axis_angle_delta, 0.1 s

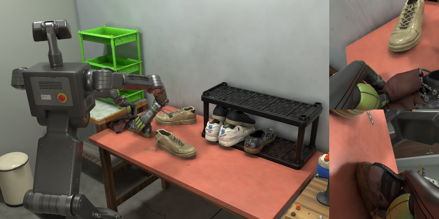R 438 -279 36, 21 53 -82, -93 37 0, 34, tips 24 26 124, 19 78 125, 4 73 126, -12 66 121, -28 69 109. L 549 -194 52, -15 -20 -97, -80 60 0, 0, tips 10 -38 124, 22 -50 126, 4 -54 128, -13 -48 122, -28 -49 109. Base. Camera -1456 -848 1024, 89 20 -40, 19 -98 -5

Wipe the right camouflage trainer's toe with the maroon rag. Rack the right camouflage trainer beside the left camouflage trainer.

right position: 0.1 0.0 0.0; rotation: -0.52 -0.33 -0.79 0.5; gripper: 1.9; thumb: -0.2 4.5 -2.4; index: 0.1 -2.8 -0.7; middle: 0.1 -1.9 -0.7; ring: 0.0 -0.5 -0.1; little: 0.0 0.0 0.0
left position: -0.8 -1.3 0.1; rotation: 0.77 -0.55 -0.32 0.1; thumb: 1.2 -5.0 -3.2; index: -0.5 3.0 -1.7; middle: 0.1 2.0 -1.1; ring: 0.0 0.0 0.0; little: 0.0 -0.1 0.0
base: 0.0 0.0 0.0
